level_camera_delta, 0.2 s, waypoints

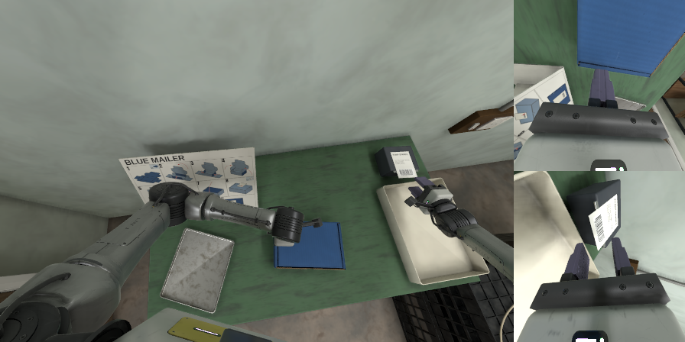R 602 722 225, -4 50 86, -3 -87 50, 39. L 79 699 56, 0 100 0, -2 0 -100, 0. Base. Head 13 69. Camera 832, 0 93 36, 100 0 0

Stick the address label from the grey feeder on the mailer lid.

R499508517 L500500500 B500500500
